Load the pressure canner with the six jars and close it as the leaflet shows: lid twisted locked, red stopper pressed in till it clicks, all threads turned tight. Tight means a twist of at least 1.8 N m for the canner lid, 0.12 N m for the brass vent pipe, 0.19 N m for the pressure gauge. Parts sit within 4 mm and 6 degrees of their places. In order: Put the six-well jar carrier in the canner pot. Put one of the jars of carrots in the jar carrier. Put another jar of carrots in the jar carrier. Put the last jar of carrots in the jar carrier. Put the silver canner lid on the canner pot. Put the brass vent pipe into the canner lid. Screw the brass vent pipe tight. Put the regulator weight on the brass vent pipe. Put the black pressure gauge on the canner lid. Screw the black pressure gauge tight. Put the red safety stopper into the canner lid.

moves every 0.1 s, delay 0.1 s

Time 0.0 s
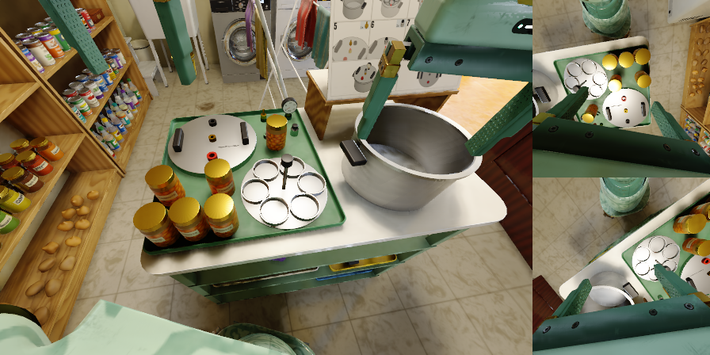C552 R540540293501600500403501523110e603496258 L460530311500600501403500523110e395502295 E513552

hold
L500500499 B501498501
B502492505
B504484511
B507475517
R502499499 B509468522
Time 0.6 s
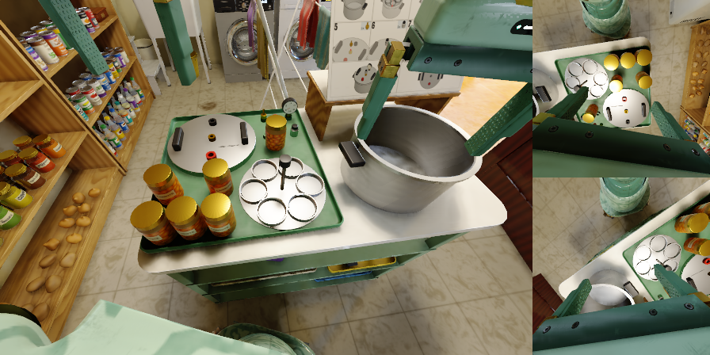C552 R540540294501600500403501523110e604496258 L460530311500600501403500523110e395502296 E513552

B511461526
B513454530
L501499500 B515448535
B517443538
B518438541
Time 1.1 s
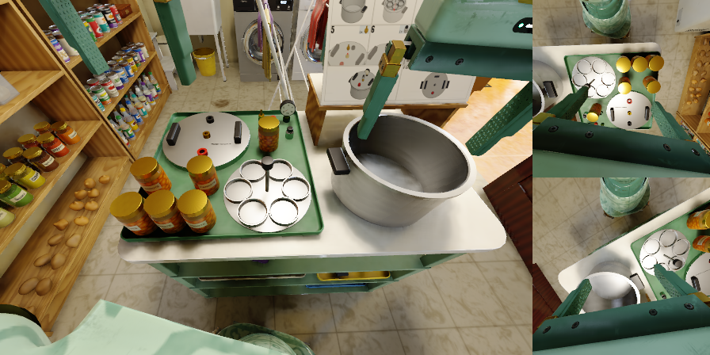C552 R540540294501600500403501523110e604496258 L460530311500600501403500523110e395502296 E513552

B519436543
B520433545
B521431546
B521431547
B520432546
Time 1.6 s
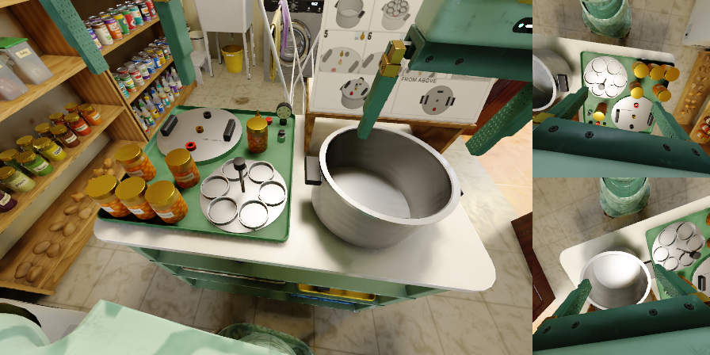C552 R540540294501600500403501523110e603496258 L460530311500600501403500523110e394502296 E513552

B519435544
B519437542
B518440540
B516445536
B514450533
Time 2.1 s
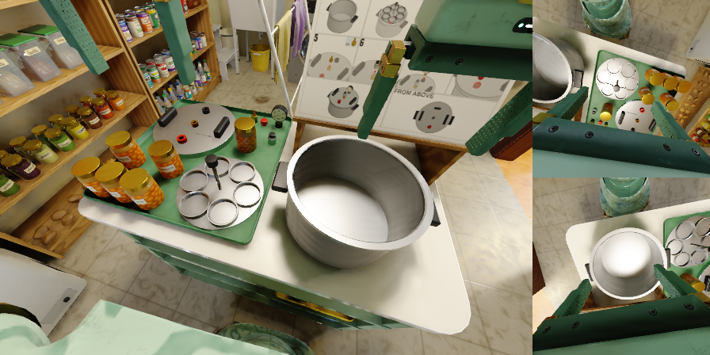C552 R540540294500600500403500523110e603496258 L460530311499600500403499523110e394502295 E513552

B512456530
B510463525
B508471519
B506479514
B504487509
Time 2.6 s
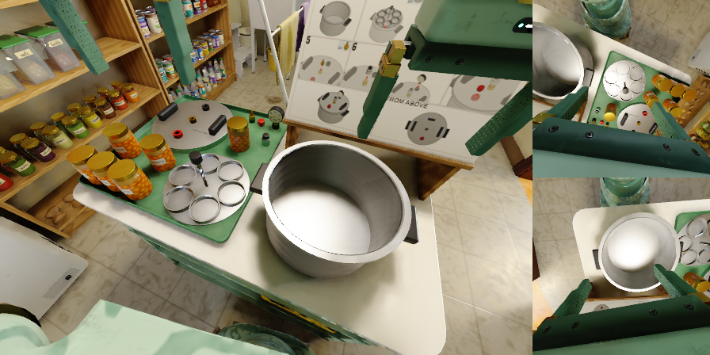C552 R540540293500600500403500523110e603496258 L460530311500600500403499523110e394502295 E513552

hold
hold
hold
hold
hold
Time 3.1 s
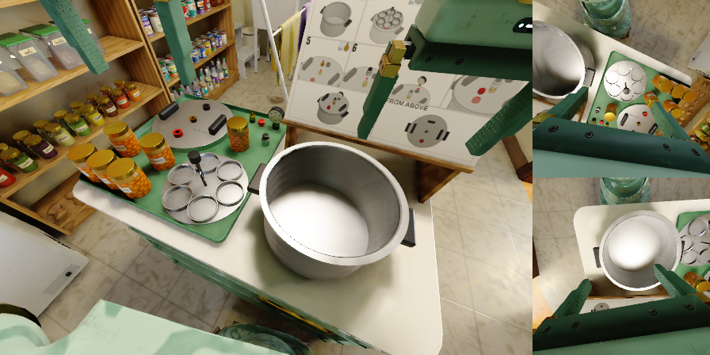C552 R540540293501600500403501523110e603496258 L460530311500600500403500523110e395502295 E513552

hold
hold
E502498
E514489
E528477
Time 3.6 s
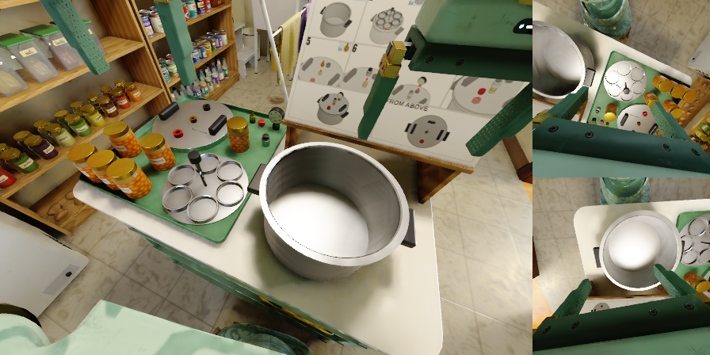C551 R541541293501600500403501524110e604496256 L462530311500600500403500525110e396502297 E514551

E532473
hold
hold
hold
hold
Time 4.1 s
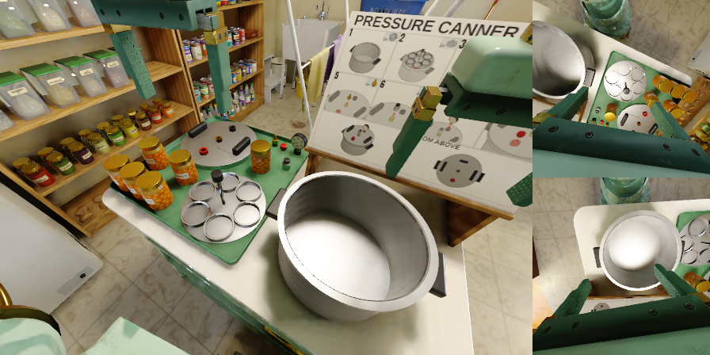C546 R548542286501600500406501535110e606498243 L471532314500600501406500535110e404504306 E521546

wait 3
R509505494500513500500 L499508505500490500460
R520510489500527500500 L498518511500479500460
R528514486500536500500 L498526516500471500460
R530515484500541500500 L497530518500465500482
R532516482500544500500 L496533520500462500500
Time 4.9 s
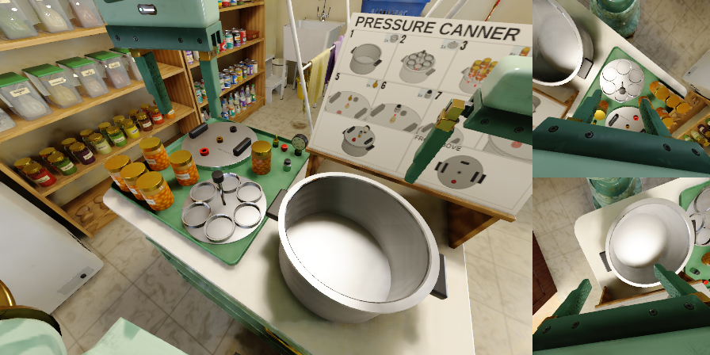C546 R557547282500600500428500570110e614504235 L470541319500600500400500503056e402511309 E521546

R532516482499544500500 L496533520500462500500
R532516482499544500500 L496533520500461500500
R532516483500544500500 L496532520501462500500
R532516483500544500500 L496531520501463500500
R532516483499544500500 L496530518500465500500
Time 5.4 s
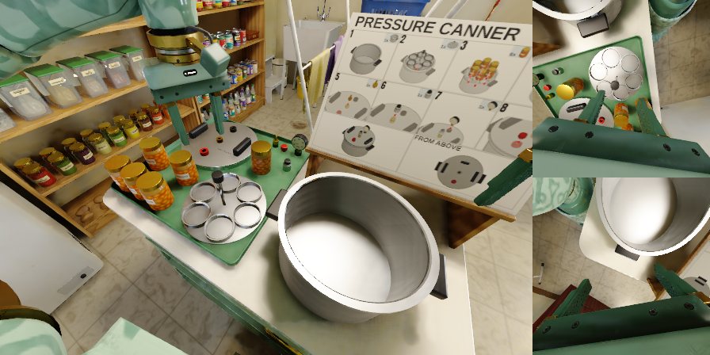C546 R575556273500600500503500600110e625515218 L468559330500600500423500437056e400523312 E521546

R531516483499543500500 L497523514500473500500
R532516483500544499500 L498517510501480500500
R532516482500544499500 L499508505501489500500
R532516483499544500500
R532516484499543500500 L500499500
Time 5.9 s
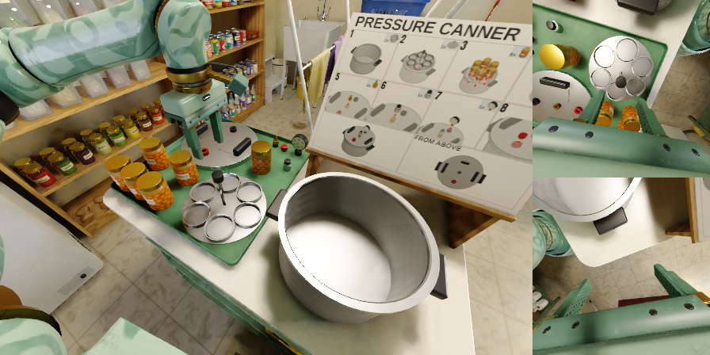C546 R592565264499600500575500566110e629527201 L467569336500600500452500412056e399528313 E521546

R531515484499541499500
R525512487500534499500
R519509490500526499500
R511505494500514499500
hold
